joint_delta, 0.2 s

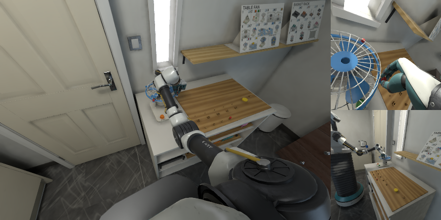R joints 44 8 66 -26 -87 51, 604 -391 183, -1 -4 -100, 50 -87 3, 4, tips 14 37 124, 24 56 125, 6 56 125, -10 43 56, -22 42 51. Torso joints 385. Base. Head -26 47. Camera 71 -38 705, 60 -30 -74, -44 -90 1

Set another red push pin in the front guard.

R495500491501508505496t503514496i498490496m500495498r500500500l500500500 B500500500
